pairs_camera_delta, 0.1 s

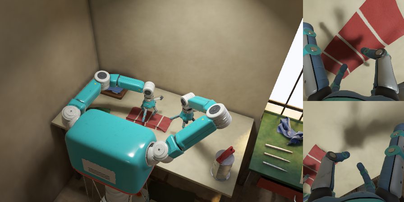R 209 145 1733, 1 71 70, -42 64 -64, 27, tips 0 -20 123, 96 0 109, 0 21 123, -96 0 109. L -16 77 1892, 0 71 70, 91 29 -30, 48, tips 0 31 123, 96 0 109, 0 -31 123, -93 0 111. Base. Camera 1460, 0 -71 -71

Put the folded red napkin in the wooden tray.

R: position x=+0 y=+0 z=+0 grip=-1 thumb thumb_x=+0 thumb_y=-1 thumb_z=+0 index index_x=+0 index_y=+0 index_z=+0 middle middle_x=+0 middle_y=+0 middle_z=+0 ring ring_x=+0 ring_y=+0 ring_z=+0 | L: position x=+1 y=+11 z=+11 thumb thumb_x=+0 thumb_y=+0 thumb_z=+0 index index_x=+0 index_y=+0 index_z=+0 middle middle_x=+0 middle_y=+0 middle_z=+0 ring ring_x=-3 ring_y=+0 ring_z=-3 | base forward=+0 left=+0 turn_left=+0.0
